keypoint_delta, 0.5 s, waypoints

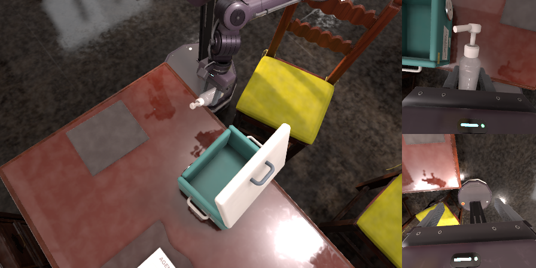R -212 627 750, 0 100 0, -64 0 77, 110. L 53 782 437, -17 94 -29, -73 8 68, 41. Camera 997, 3 93 36, 100 -3 0

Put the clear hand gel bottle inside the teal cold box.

R499501500500499499500499499 L524499397548512532535512544
